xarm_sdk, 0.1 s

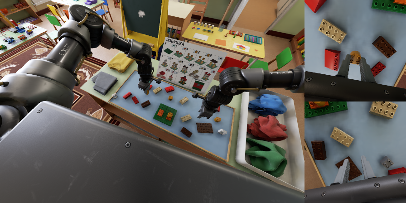R 447 -172 94, 0 0 -100, 100 -8 0, 30. L 522 200 69, 0 0 -100, -97 22 0, 25. Base. Camera 128 22 668, 47 16 -87, 33 -95 0
right.set_servo_cartesian([447.4, -172.2, 93.7, 179.8, -0.1, 85.6])
right.set_gripper_position(229)
left.set_servo_cartesian([521.8, 200.4, 69.3, 180.0, 0.0, -102.9])
left.set_gripper_position(190)
base.move(0.0, 0.0, 0.0)

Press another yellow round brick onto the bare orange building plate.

right.set_servo_cartesian([462.7, -231.3, 95.0, 179.9, -0.2, 87.1])
left.set_servo_cartesian([491.1, 158.4, 83.7, 179.9, 0.0, -101.4])
left.set_gripper_position(0)
